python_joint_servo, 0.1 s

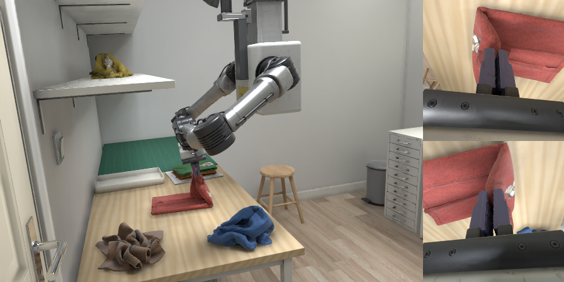R joints 48 27 -79 119 61 -98 4, 327 -53 155, -14 2 -99, -98 12 14, 6. L joints 63 30 -95 119 69 -87 -7, 342 75 155, -14 2 -99, 98 -13 -14, 3. Torso joints 445. Base. Camera 599 1384 576, -24 -95 -22, -97 25 -6
right.servo_j([0.840, 0.473, -1.384, 2.084, 1.069, -1.713, 0.070])
right.gripper.move(0.006)
left.servo_j([1.105, 0.523, -1.658, 2.069, 1.200, -1.513, -0.124])
left.gripper.move(0.003)
torso.move(0.445)
base.move(0.000, 0.000, 0.000)

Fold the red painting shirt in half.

right.servo_j([0.864, 0.468, -1.353, 1.968, 1.145, -1.696, -0.031])
right.gripper.move(0.007)
left.servo_j([1.121, 0.490, -1.632, 1.926, 1.287, -1.512, -0.240])
left.gripper.move(0.001)
